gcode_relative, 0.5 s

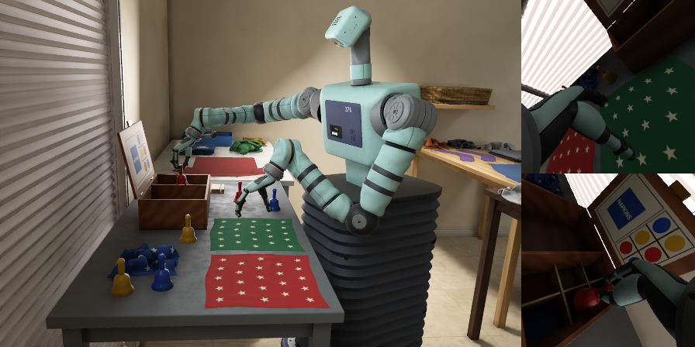R 522 -402 133, 0 0 -100, 98 18 0, 4, tips 15 35 104, 18 54 106, 4 50 105. L 405 -2 80, 0 0 -100, -100 0 0, 81, tips 13 10 103, 18 -89 104, 3 -89 105. Base. Camera 874 1062 478, -40 -88 -24, -91 41 3

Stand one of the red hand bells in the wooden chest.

T1 G91 G1 X-0.6 Y-0.6 Z-41.1 A0.0 B0.0 C0.0 S0.0
